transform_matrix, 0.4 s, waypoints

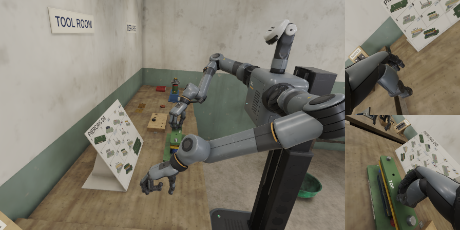R 492 -64 139, -1 4 -100, 69 73 2, 17, tips 17 30 123, 25 61 125, 6 64 125, -14 43 56. L 521 420 113, 0 0 -100, -100 -4 0, 65, tips 17 -6 123, 27 -87 125, 6 -87 125, -13 -40 66. Base. Camera 451 976 633, 7 -92 -38, -99 -10 6
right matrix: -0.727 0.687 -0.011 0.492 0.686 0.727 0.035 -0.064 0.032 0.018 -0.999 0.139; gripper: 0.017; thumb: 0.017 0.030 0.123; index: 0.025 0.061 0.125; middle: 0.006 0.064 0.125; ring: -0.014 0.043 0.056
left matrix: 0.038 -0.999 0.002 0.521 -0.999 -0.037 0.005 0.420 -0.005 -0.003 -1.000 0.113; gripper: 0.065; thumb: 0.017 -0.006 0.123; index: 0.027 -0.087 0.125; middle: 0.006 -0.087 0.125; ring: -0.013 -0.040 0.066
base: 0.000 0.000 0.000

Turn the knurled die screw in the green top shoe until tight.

right matrix: -0.190 0.982 -0.005 0.494 0.981 0.190 0.049 -0.064 0.049 0.005 -0.999 0.139; gripper: 0.002; thumb: 0.023 0.070 0.103; index: 0.023 0.039 0.114; middle: 0.006 0.040 0.112
left matrix: 0.038 -0.999 0.003 0.520 -0.999 -0.038 0.004 0.420 -0.004 -0.003 -1.000 0.113; middle: 0.006 -0.088 0.124
